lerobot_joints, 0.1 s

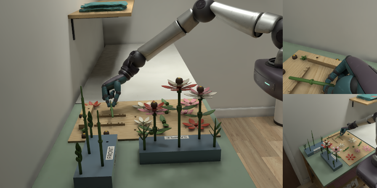R joints 45 78 35 58 27 38 -52, 702 -150 60, 2 58 -81, 100 4 5, 0, tips 15 38 124, 16 55 126, 7 44 69, -10 40 61, -21 39 55. Torso joints 711. Base. Camera 572 1075 532, 0 -94 -33, -100 1 -4
{"j1.pos": 45.2, "j2.pos": 78.4, "j3.pos": 35.1, "j4.pos": 58.1, "j5.pos": 27.4, "j6.pos": 37.5, "j7.pos": -52.4, "grip.pos": 0, "thumb_x.pos": 14.6, "thumb_y.pos": 37.5, "thumb_z.pos": 124.1, "index_x.pos": 16.0, "index_y.pos": 54.9, "index_z.pos": 126.2, "middle_x.pos": 6.7, "middle_y.pos": 43.9, "middle_z.pos": 68.7, "ring_x.pos": -9.6, "ring_y.pos": 40.1, "ring_z.pos": 60.7, "little_x.pos": -20.5, "little_y.pos": 39.1, "little_z.pos": 54.5, "t1.pos": 710.9, "forward.pos": 0.0, "left.pos": 0.0, "turn_left.pos": 0.0}

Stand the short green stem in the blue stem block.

{"j1.pos": 47.7, "j2.pos": 75.0, "j3.pos": 41.9, "j4.pos": 64.9, "j5.pos": 25.7, "j6.pos": 35.0, "j7.pos": -64.8, "grip.pos": 0, "thumb_x.pos": 16.5, "thumb_y.pos": 49.7, "thumb_z.pos": 120.2, "index_x.pos": 18.3, "index_y.pos": 41.1, "index_z.pos": 121.4, "middle_x.pos": 6.7, "middle_y.pos": 43.9, "middle_z.pos": 66.6, "ring_x.pos": -9.7, "ring_y.pos": 40.2, "ring_z.pos": 58.4, "little_x.pos": -20.6, "little_y.pos": 39.1, "little_z.pos": 52.8, "t1.pos": 710.8, "forward.pos": 0.0, "left.pos": 0.0, "turn_left.pos": 0.0}
